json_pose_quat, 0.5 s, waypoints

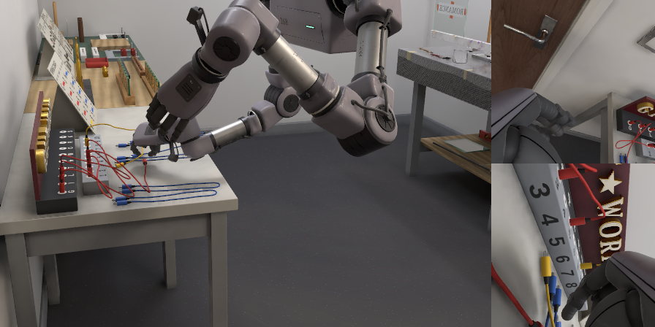R 352 -430 40, -16 -71 -68, 86 -44 25, 10, tips 15 29 124, 22 65 125, 5 44 74, -11 40 66, -27 37 59. L 498 250 369, -33 -83 -46, -84 3 55, 96, tips 15 12 123, 26 -105 124, 5 -106 125, -16 -106 122, -40 -102 103. Base. Camera 905 1316 648, -43 -84 -34, -89 46 0
{"right": {"position": [0.352, -0.430, 0.040], "rotation": [0.298, 0.808, 0.436, -0.263], "gripper": 0.010, "thumb": [0.015, 0.029, 0.124], "index": [0.022, 0.065, 0.125], "middle": [0.005, 0.044, 0.074], "ring": [-0.011, 0.040, 0.066], "little": [-0.027, 0.037, 0.059]}, "left": {"position": [0.498, 0.250, 0.369], "rotation": [0.502, 0.685, -0.510, 0.136], "gripper": 0.096, "thumb": [0.015, 0.012, 0.123], "index": [0.026, -0.105, 0.124], "middle": [0.005, -0.106, 0.125], "ring": [-0.016, -0.106, 0.122], "little": [-0.040, -0.102, 0.103]}, "base": [0.000, 0.000, 0.000]}

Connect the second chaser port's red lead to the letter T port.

{"right": {"position": [0.353, -0.429, 0.017], "middle": [0.005, 0.043, 0.075]}, "left": {"position": [0.498, 0.250, 0.368]}}
